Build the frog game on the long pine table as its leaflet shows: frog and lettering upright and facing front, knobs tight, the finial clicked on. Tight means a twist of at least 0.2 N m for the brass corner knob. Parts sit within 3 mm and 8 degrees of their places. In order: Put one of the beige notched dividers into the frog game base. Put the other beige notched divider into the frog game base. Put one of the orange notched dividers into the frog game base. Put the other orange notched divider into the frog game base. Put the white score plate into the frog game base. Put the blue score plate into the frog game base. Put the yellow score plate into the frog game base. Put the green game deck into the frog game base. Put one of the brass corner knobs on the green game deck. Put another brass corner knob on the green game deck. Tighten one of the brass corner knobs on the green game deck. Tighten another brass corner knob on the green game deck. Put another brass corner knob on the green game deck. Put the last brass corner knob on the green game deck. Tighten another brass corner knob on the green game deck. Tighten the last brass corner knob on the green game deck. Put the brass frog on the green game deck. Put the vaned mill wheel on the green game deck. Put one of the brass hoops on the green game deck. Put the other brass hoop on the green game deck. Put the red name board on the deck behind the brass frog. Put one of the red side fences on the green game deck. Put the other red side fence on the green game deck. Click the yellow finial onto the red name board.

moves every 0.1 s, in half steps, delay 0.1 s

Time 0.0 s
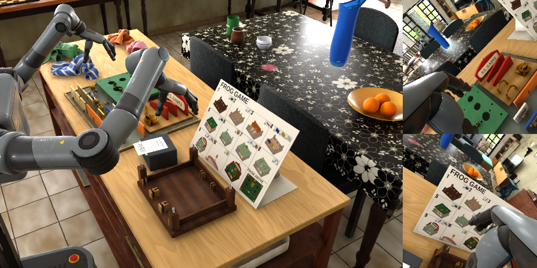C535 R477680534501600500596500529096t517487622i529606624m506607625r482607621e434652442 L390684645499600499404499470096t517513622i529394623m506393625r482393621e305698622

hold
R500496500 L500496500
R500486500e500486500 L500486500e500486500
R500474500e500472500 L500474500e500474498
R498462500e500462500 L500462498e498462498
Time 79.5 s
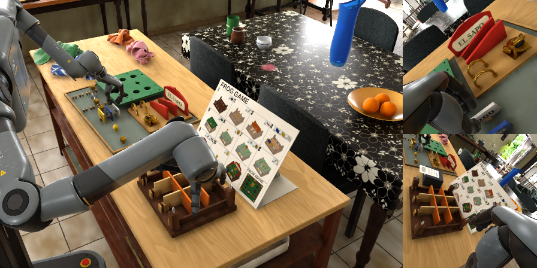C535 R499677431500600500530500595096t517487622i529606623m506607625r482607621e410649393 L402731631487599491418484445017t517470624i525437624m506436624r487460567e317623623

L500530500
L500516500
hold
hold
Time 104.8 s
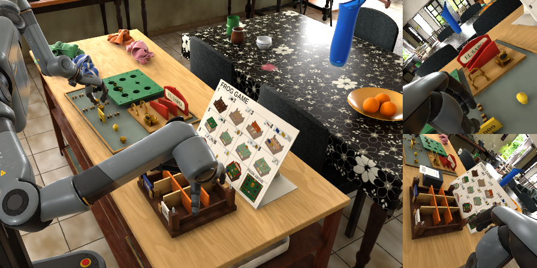C535 R499677431500600500530500595096t517487622i529606623m506607625r482607621e410649393 L389722618505600504417506444016t516469623i525437624m506436625r487460567e325600623

L497548508
L500526502
hold
hold
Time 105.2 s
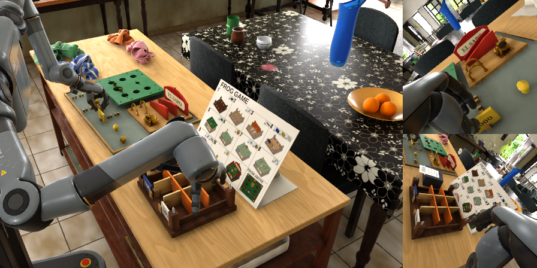C535 R499677431500600500530500595096t517487622i529606623m506607625r482607621e410649393 L388729619505600503417506444016t516469623i525437624m506436625r487460567e329605625

hold
L502514500
L502530500
L502536500
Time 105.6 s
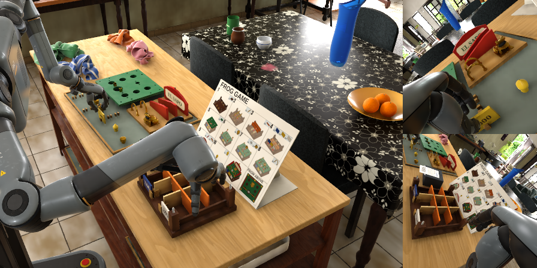C535 R499677431500600500530500595096t517487622i529606623m506607625r482607621e410649393 L388732619505600504417506444016t516469623i525437624m506436625r487460567e331607626

L500532502
L498518500
hold
hold
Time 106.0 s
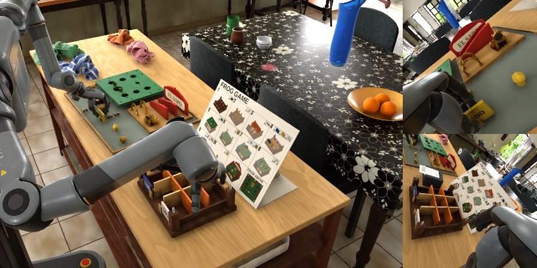C535 R499677431500600500530500595096t517487622i529606623m506607625r482607621e410649393 L388736619505600504417506444016t516469623i525437624m506436625r487460567e334611627

L500500500
Lt500497500i500502500m500503500
Lt500495500i500504500m500505500
Li500504500m500505500
Lt500496500i500505500m500506500
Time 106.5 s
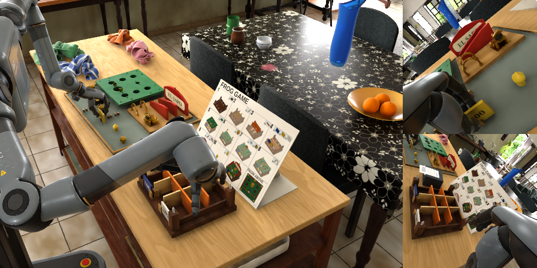C535 R499677431500600500530500595096t517487622i529606623m506607625r482607621e410649393 L388736619505600504417506444010t516466624i525439625m506440625r487460567e334611627

Lt500496500i500505500m500506500
Lt500496500i500505500m500506500
Lt500501500i500505500m500501499
Lt501495498i500502499m500503498r500500499
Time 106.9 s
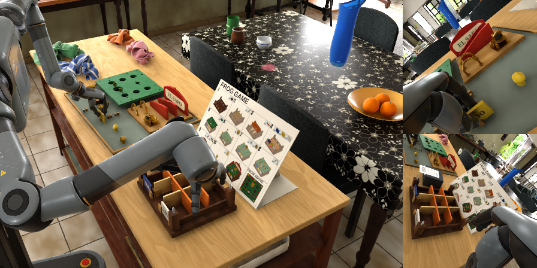C535 R499677431500600500530500595096t517487622i529606623m506607625r482607621e410649393 L388736619505600504417507444003t516464624i524444625m506445626r487460567e334611627

Lt502487495i500505497m500506496r500500497
Lt503479492i499507496m500509495
Li499508497m500510496r500500497
Li499509497r500500497
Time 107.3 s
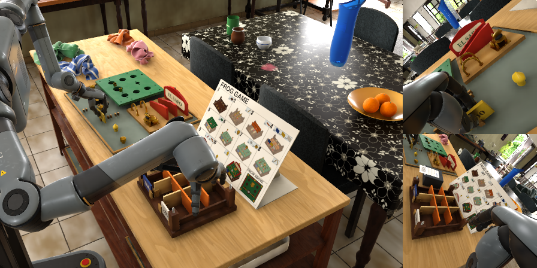C535 R499677431500600500530500595096t517487622i529606623m506607625r482607621e410649393 L388736619505600504417506444001t517462623i524444624m506445624r487460565e334611627

Lr500500497
Lm500509495r500500497
Lr500500497
hold
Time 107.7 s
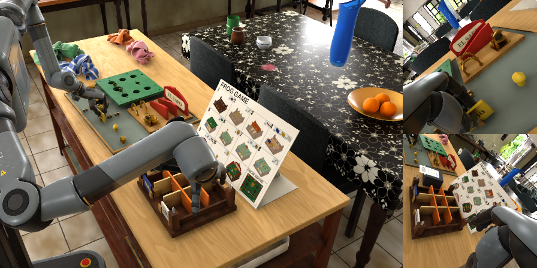C535 R499677431500600500530500595096t517487622i529606623m506607625r482607621e410649393 L388736619505600504417506444001t517462623i524444624m506445625r487460561e334611627

Lt502482493r500499497
hold
L500500498
Lr500499499
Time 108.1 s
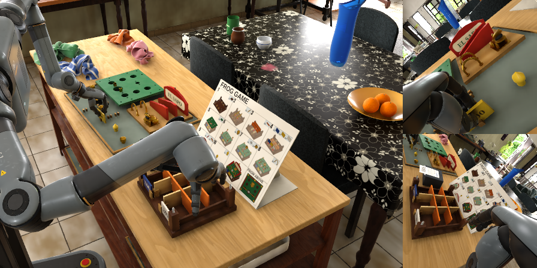C535 R499677431500600500530500595096t517487622i529606623m506607625r482607621e410649393 L388736619505600504417506444001t517462623i524444624m506445624r487459557e334611627

hold
hold
L498482498
L498462498
L500440498
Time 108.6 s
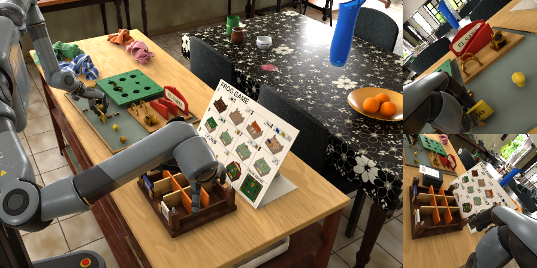C535 R499677431500600500530500595096t517487622i529606623m506607625r482607621e410649393 L388734619505600504417506444001t517462623i524444624m506445624r487458557e331608626

L502422498
L515414487
L534418470
L555440452500502500500
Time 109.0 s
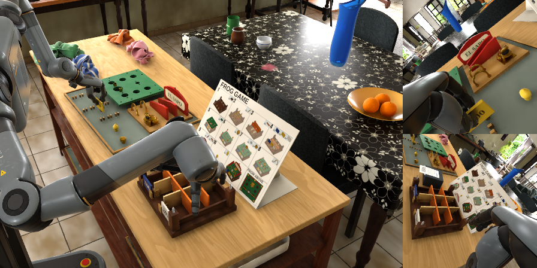C535 R499677431500600500530500595096t517487622i529606623m506607625r482607621e410649393 L391717617505600504418506444001t517462623i524444624m506445624r487458557e321596621

L572466437
L579486428500502500500
L581496426
L579500428
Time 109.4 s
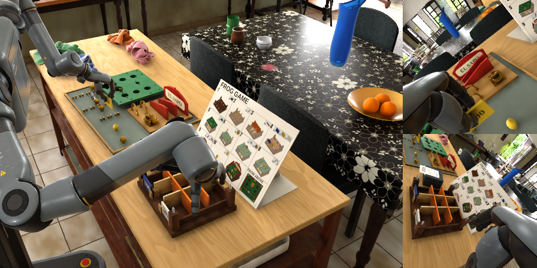C535 R499677431500600500530500595096t517487622i529606623m506607625r482607621e410649393 L404710604505600503417506445001t517462623i524444624m506445624r487458557e327600624

L577500426502502500500
L577500422
L577498421500502498500
L573500419e603548489
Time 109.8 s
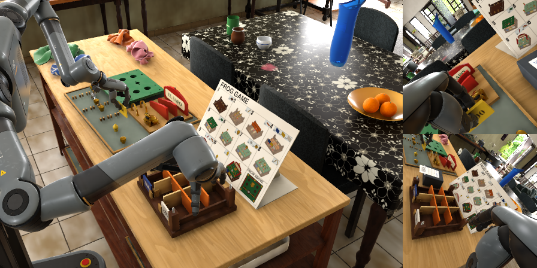C535 R499677431500600500530500595096t517487622i529606623m506607625r482607621e410649393 L423710586505600504416506446001t517462623i524444624m506445624r487458557e352617627

L568500417500502500500e605546479
L562498413e600544469
L558498408e598542461
L553498404500502498500e593544451
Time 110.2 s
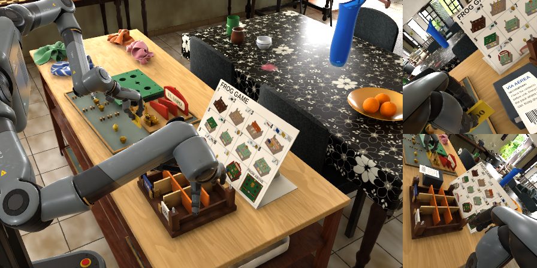C535 R499677431500600500530500595096t517487622i529606623m506607625r482607621e410649393 L438710567505600504415506447001t517462623i524444624m506445624r487458557e374626621

L547500402e586540446
L545498401e582536438
L539500399500502500500e576534433
L533500397e569530427
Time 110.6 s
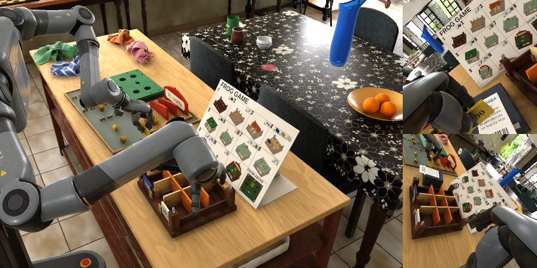C535 R499677431500600500530500595096t517487622i529606623m506607625r482607621e410649393 L448710545505600504415507448001t517462623i524444624m506445624r487458557e393635607

L527500396500502500500
L525498394
L521498394500502498500e548524414
L521498394e544518409
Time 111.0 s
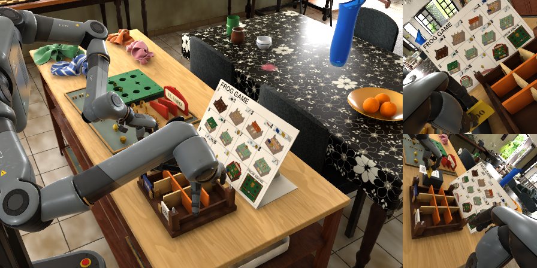C535 R499677431500600500530500595096t517487622i529606623m506607625r482607621e410649393 L454710522505600504414507449001t517462623i524444624m506445624r487458557e405641588

L521500394500502500500e536518405
L519502394e527516404
L517506401498502498500e520514406
L514526417e508518417
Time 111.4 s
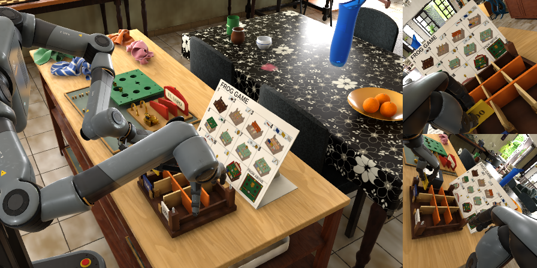C535 R499677431500600500530500595096t517487622i529606623m506607625r482607621e410649393 L458711501505600505414507450001t517462623i524444624m506445624r487458557e410644572

L512546437
L506552466500502500500
L501548488t502483494i499510496m500509496r500499500
L500530502
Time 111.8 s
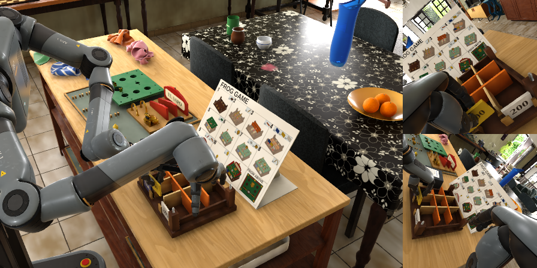C535 R499677431500600500530500595096t517487622i529606623m506607625r482607621e410649393 L460720486505600505413507451001t517462623i524444624m506445624r487458557e410649555

hold
hold
L500500500
L500500500500502500500
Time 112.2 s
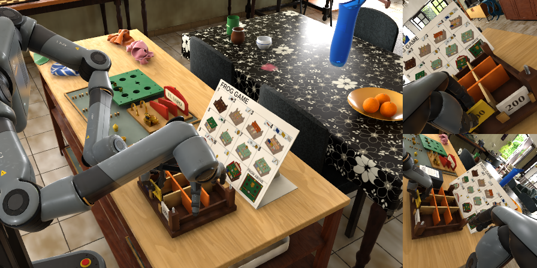C535 R499677431500600500530500595096t517487622i529606623m506607625r482607621e410649393 L460722486506600504413507451001t516462623i524444624m506445625r486457557e409650555

L500504502498508502500
L502508504498514504500
L502506504500510502500
hold
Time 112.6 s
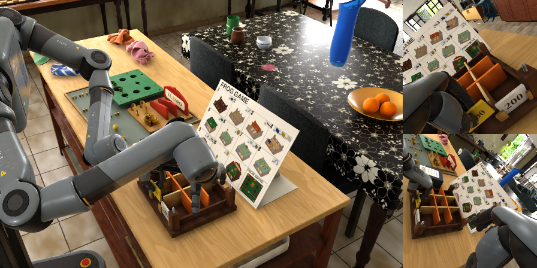C535 R499677431500600500530500595096t517487622i529606623m506607625r482607621e410649393 L460724486504600503410505456001t516462623i524444624m506445625r486457557e410650557

hold
hold
L500502498
L500504498500500502500
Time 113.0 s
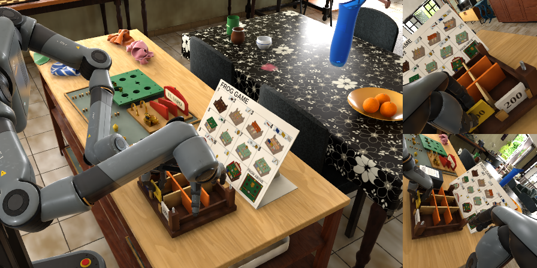C535 R499677431500600500530500595096t517487622i529606623m506607625r482607621e410649393 L461724487504600504410506457001t516462623i524444624m506445625r486457557e410650557

L500506500
L500506500
L498508500
L498508500
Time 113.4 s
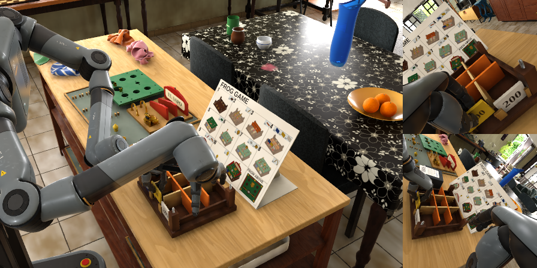C535 R499677431500600500530500595096t517487622i529606623m506607625r482607621e410649393 L461725486503600504410505457001t516462623i524444624m506445625r486457557e409650557

hold
L500500500
hold
hold
L500512500e502498496
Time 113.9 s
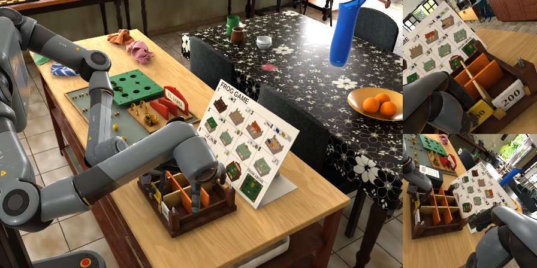C535 R499677431500600500530500595096t517487622i529606623m506607625r482607621e410649393 L461726486503600504410505457001t516462623i524444624m506445625r486457557e409650557

L500524500
L500528500
L498526500
L498516500
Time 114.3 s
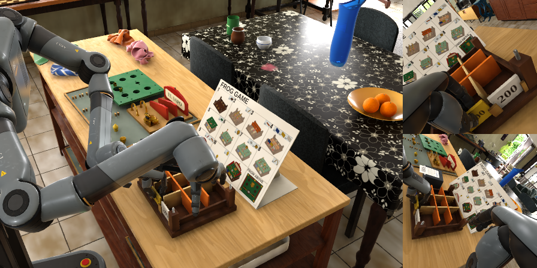C535 R499677431500600500530500595096t517487622i529606623m506607625r482607621e410649393 L461732486504600504410505457001t516462623i524444624m506445625r486457557e408652555

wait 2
L500500500t501487495i499508497m500506497
Lt500496499i500503499m500502499
L500498500t500501500i500499500m500499500
L500494500t500501500m500499500
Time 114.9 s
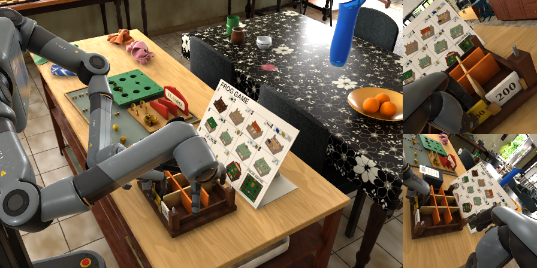C535 R499677431500600500530500595096t517487622i529606623m506607625r482607621e410649393 L461732486503600504410505457003t516463623i524443625m506444625r486457557e408652555

L500482500t500502500i500498500m500498500
L500470500t500502500i500498500m500498500
L500464500t500505500i501494500m500493500r500501501
L500464502t500505500r500501505
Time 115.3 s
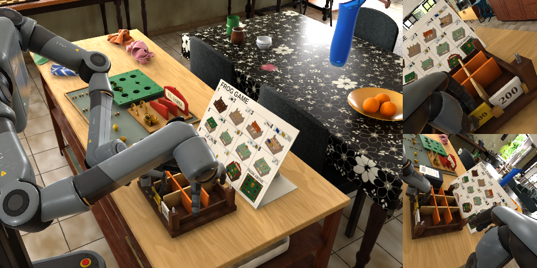C535 R499677431500600500530500595096t517487622i529606623m506607625r482607621e410649393 L461727486504600504410505457007t516465623i525441625m506442625r486457557e409651556

L500478500r500503507e506486506
L500492500r500502507
Lr500501505
hold
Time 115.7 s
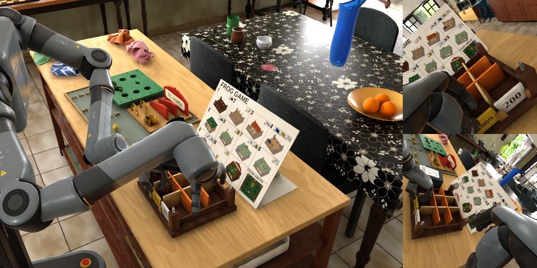C535 R499677431500600500530500595096t517487622i529606623m506607625r482607621e410649393 L461724486504600504410505457017t516470623i525436625m506437625r487460565e410649557

Lr500500502
Le482530503
Le464560504
Le456568499
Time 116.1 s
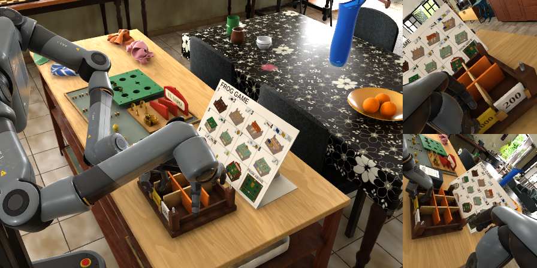C535 R499677431500600500530500595096t517487622i529606623m506607625r482607621e410649393 L461723486503600504410504457017t516470623i525436625m506436625r487460567e406655558

Lt501500500e451566493
Le449560488
L500502502e447556482
Le446552476
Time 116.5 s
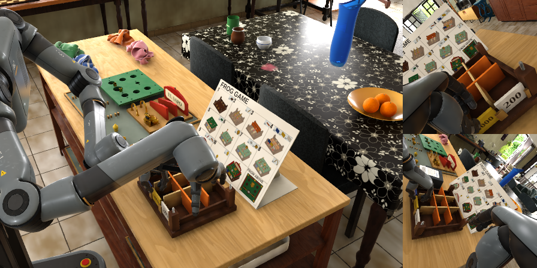C535 R499677431500600500530500595096t517487622i529606623m506607625r482607621e410649393 L461723486503600503410504457017t517470623i525436625m506436625r487460567e395669555

Le446546472
L498502502e445542466
Le458528473
hold
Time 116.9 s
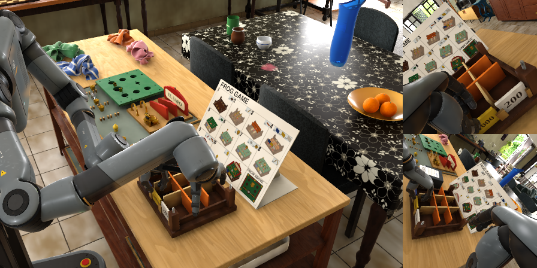C535 R499677431500600500530500595096t517487622i529606623m506607625r482607621e410649393 L460724486503600503410504457017t517470623i525436625m506436625r487460567e386676550

hold
hold
hold
L498478504e511496511
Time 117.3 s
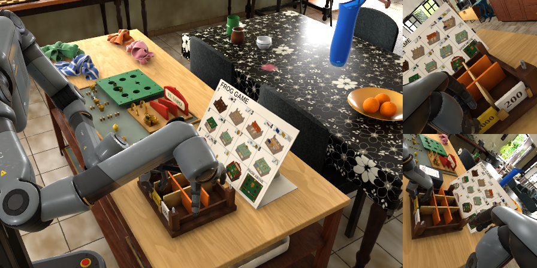C535 R499677431500600500530500595096t517487622i529606623m506607625r482607621e410649393 L461724486503600503410505457017t517470623i525436625m506436625r487460567e384677549

L497458514e518490527
L493460547500498500500e505498548
L490472581500496500500e485508567
L485486599500496502500e471512578
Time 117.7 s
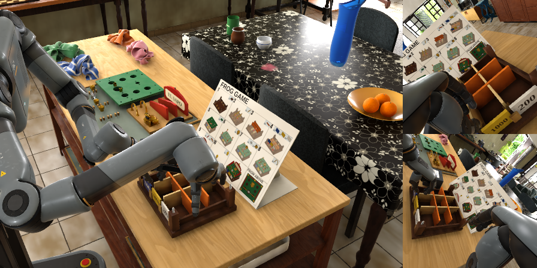C535 R499677431500600500531500595096t517487622i529606623m506607625r482607621e410649393 L459716496504600503410505456017t517470623i525436625m506436625r487460567e384677559

L483496605500496502500e465510579
L483500605500496502500e453512571
L485500605500496500500e447510568
L485500605500496500500e449502568
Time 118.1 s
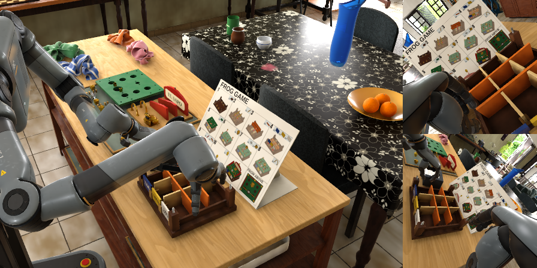C535 R499677431500600500530500595096t517487622i529606623m506607625r482607621e410649393 L456715519503600503411504454017t517470623i525436625m506436625r487460567e374680576

L485500605500496500500e453494567
L485500607500496502500e452488565
L483500605500496502500e450484564
L483500605500494500500e448480562
